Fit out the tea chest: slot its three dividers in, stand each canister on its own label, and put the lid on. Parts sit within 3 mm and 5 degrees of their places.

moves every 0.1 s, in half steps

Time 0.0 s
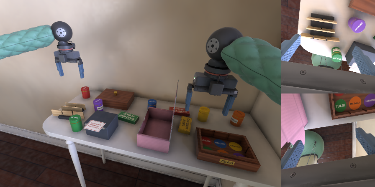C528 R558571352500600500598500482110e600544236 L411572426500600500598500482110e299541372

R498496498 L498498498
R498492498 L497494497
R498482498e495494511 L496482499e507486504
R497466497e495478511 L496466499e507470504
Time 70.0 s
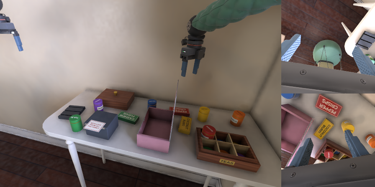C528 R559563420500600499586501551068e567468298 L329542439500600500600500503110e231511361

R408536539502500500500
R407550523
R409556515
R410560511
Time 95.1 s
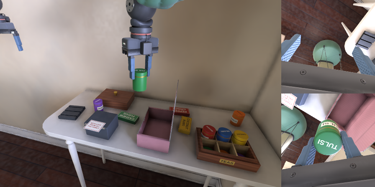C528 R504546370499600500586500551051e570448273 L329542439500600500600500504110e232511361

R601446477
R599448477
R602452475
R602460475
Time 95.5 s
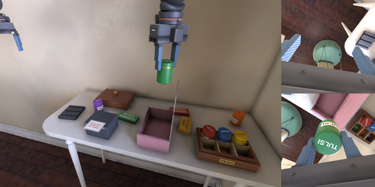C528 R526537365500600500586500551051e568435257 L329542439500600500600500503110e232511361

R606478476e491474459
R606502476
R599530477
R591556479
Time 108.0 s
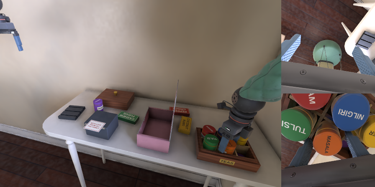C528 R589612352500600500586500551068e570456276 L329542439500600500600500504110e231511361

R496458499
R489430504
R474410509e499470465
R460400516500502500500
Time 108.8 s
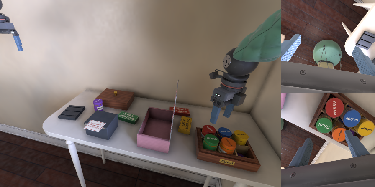C528 R575581359500600500587500549068e569442263 L329542439500600500600500504110e232511361

R432412532500504502500
R430416532500504500500
R430414532500504500500
R428416531500506500500
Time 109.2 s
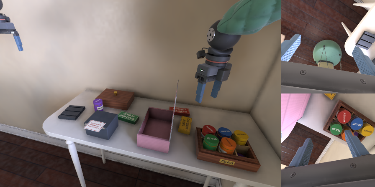C528 R561564366500600500588500547068e568438260 L329542439500600500600500503110e232511361

R427420533
R422428538500504500500
R415436543500504502500e508534530
R406456545500506502500e509546545
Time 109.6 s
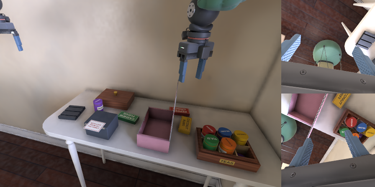C528 R545549374500600500590500543068e569440261 L329542439500600500600500504110e232511361

R404476547e510552559
R400500546500504500500e506560575
R401512548500504500500
R403534542500504500500
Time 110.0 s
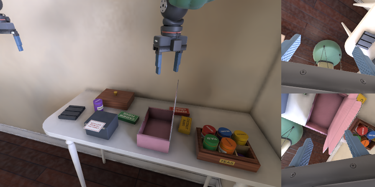C528 R525549384500600500591500540068e570450273 L329542439500600500600500503110e232512361

R408538545502504500500
R407548541500504500500
R409550542500506500500
R409550544e481578598
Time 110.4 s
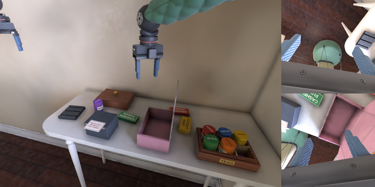C528 R506558393500600500593500537068e569464290 L329542439500600500600500503110e232511361

R409550544502504500500e474576599
R409550544502504500500e471574596
R409552542500506500500
R409548542500506500500
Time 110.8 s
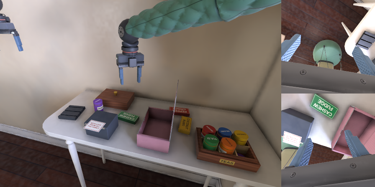C528 R488569403500600500594500534068e564478307 L329542439500600500600500503110e232511361

R409550542
R409550544502504498500
R409550544502504500500
R409550544500504500500
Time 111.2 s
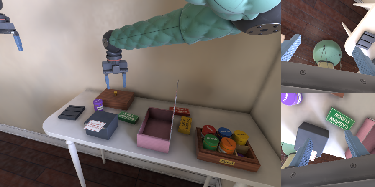C528 R469580412500600500595500531068e555493323 L329542439500600500600500504110e232511361

R411550544500504500500
R411550542502504500500e433564580
R411554542502504500500e430562577
R418554537e427560570
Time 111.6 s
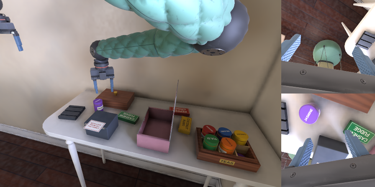C528 R451592421500600500596500528068e543506338 L329542439500600500600500503110e232511361

R425554535500502498500e430558560
R450544524e445542543
R468534514
R489514504
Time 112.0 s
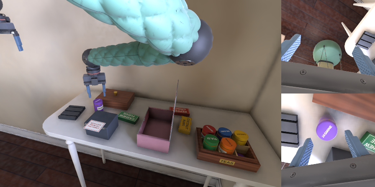C528 R440602427501600500596500527068e533514346 L329542439500600500600500503110e232511361

hold
hold
hold
R498498498
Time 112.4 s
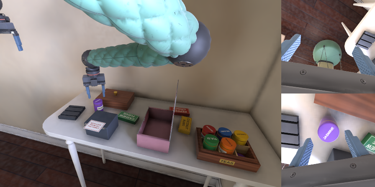C528 R439602427500600500596500528068e532515347 L329542439500600500600500504110e232511361

hold
R498498498
R498498498
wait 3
R500510498
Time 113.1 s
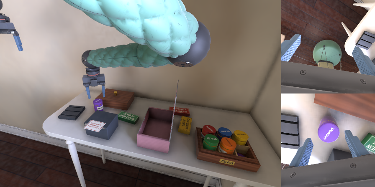C528 R439603427500600500596500528068e532515347 L329542439500600500600500503110e232511361

R500524498
R501540496
R500548498502502500500
R498542498
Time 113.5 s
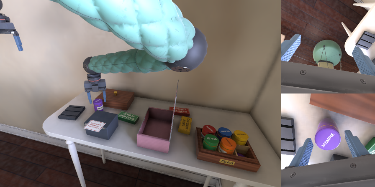C528 R440612427500600500596500527068e530518346 L329542439500600500600500503110e232511361

R498526498
R500512498500500500500
hold
hold
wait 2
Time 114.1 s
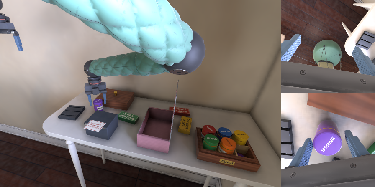C528 R440615427500600500596500527068e529520346 L329542439500600500600500504110e232511361

hold
R498494500
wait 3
R498498498500500500474
hold
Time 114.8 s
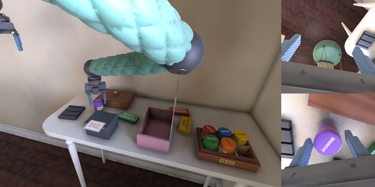C528 R440615427500600500596500527068e529520346 L329542439500600500600500503110e232511361

hold
hold
hold
hold
R498486498
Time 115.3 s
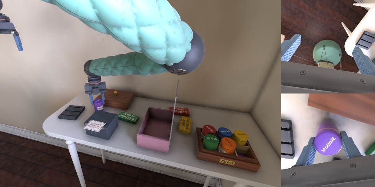C528 R440615427500600500596500527051e529520346 L329542439500600500600500503110e232511361

R500468498
R505442497
R510416492500498500500e520464504
R520400484e529454498
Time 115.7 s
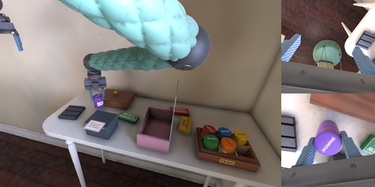C528 R441604426500600501596500527051e533515345 L329542439500600500600500503110e232511361

R535396481500498500500e537450488
R549400474e542450476
R560408468500496500500e547448465
R569420464498496500500e546448459
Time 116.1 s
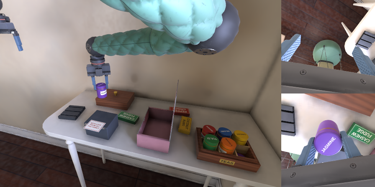C528 R450585422500600501596500529051e543503338 L329542439500600500600500503110e232511361

R578426460498496500500
R581436458500496500500
R587440456500496500500
R586446453500496500500
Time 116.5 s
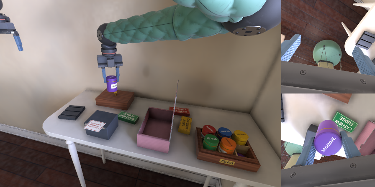C528 R468571414499600501595500532051e555491324 L329542439500600500600500503110e232511361

R588448454500496500500
R587448456500496500500
R589446456498496498500
R588446454498496498500
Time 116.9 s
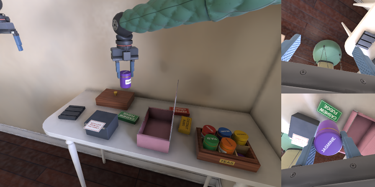C528 R486561405500600501594500535051e564477308 L329542439500600500600500504110e232511361

R588446454500496500500
R590448454500496500500
R588448454500496500500
R588448454500496500500
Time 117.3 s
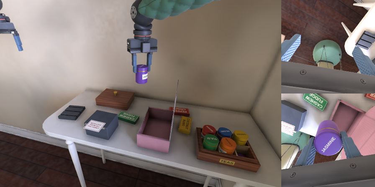C528 R505551396500600500593500537051e569463290 L329542439500600500600500504110e232511361

R588446454500496500500
R590446454500496500500
R588446454500496500500e500452436
R590450452500496498500e498460434
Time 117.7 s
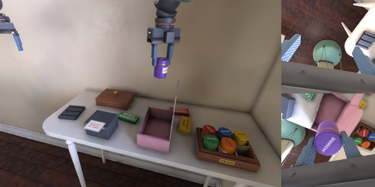C528 R522542388499600501592500540051e570449273 L329542439500600500600500504110e232511361

R590458452500496498500
R597466451500496500500
R599486450498496500500
R597502450498496500500
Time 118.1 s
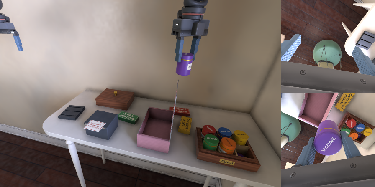C528 R544534377499600500590500543051e568439258 L329542438500600500600500503110e232511361

R592520453500496498500
R587538456500496498500
R583554457500496498500
R576564459500496500500
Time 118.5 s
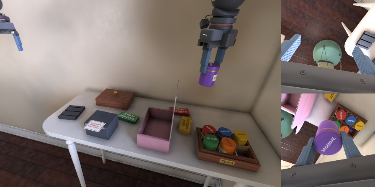C528 R561541369500600500589500545051e567434252 L329542439500600500600500504110e232511361

R572570462500496500500e504516509
R569572464500496498500
R570576462500496498500
R567574464500496498500
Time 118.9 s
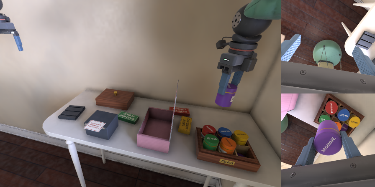C528 R577556361500600500588500548051e567436253 L329542439500600500600500503110e232511361

R567574464500496500500
R567574464
R567576464500496498500
R565578465
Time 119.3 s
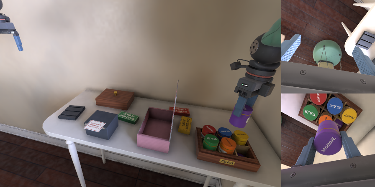C528 R593575354499600500586501550051e568439258 L329542439500600500600500503110e232511361

R560576468
R546564475
R529548482
R513528488
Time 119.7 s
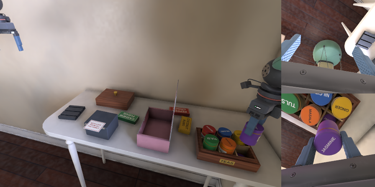C528 R603588349500600500586500551051e570445264 L329542439500600500600500503110e231511361

hold
R498496498
hold
hold
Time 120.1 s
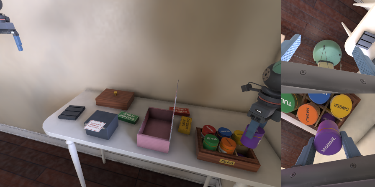C528 R604591348500600500586500551051e570446265 L329542439500600500600500503110e231511361

R498516500
R498536500
R496552499502498500500
R498554498
